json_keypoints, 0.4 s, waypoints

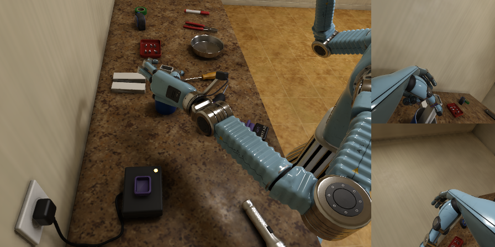R 509 -39 374, 10 98 -17, 95 -5 30, 108, tips 16 23 126, 25 155 127, 7 155 127, -11 156 122, -28 156 103. L 539 376 191, 45 -82 -35, -89 -43 -12, 64, tips 16 -49 128, 26 -129 127, 7 -130 127, -9 -63 71, -21 -61 61. Camera 136 834 655, 37 -54 -75, -77 -64 8
{"right": {"points": [496.1, -156.7, 394.9, 447.8, -36.1, 354.7, 569.6, -42.3, 393.4], "thumb": [16.1, 22.8, 126.3], "index": [24.9, 155.3, 127.3], "middle": [6.5, 155.1, 127.3], "ring": [-11.4, 155.8, 122.5], "little": [-28.0, 155.9, 103.0]}, "left": {"points": [485.6, 475.4, 232.9, 501.5, 358.1, 186.3, 576.8, 394.7, 196.1], "thumb": [16.2, -48.8, 127.8], "index": [25.9, -129.4, 127.1], "middle": [7.0, -129.7, 127.4], "ring": [-9.4, -62.9, 71.3], "little": [-20.7, -60.9, 61.4]}}

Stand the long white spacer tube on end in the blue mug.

{"right": {"points": [496.2, -157.0, 394.7, 447.9, -36.4, 354.4, 569.8, -42.7, 393.1]}, "left": {"points": [441.7, 483.1, 289.2, 457.5, 365.8, 242.7, 532.7, 402.4, 252.4], "thumb": [16.1, -48.8, 127.8], "index": [25.3, -129.8, 127.5], "middle": [7.0, -130.5, 127.0], "ring": [-9.5, -63.0, 70.9], "little": [-20.0, -61.0, 62.2]}}
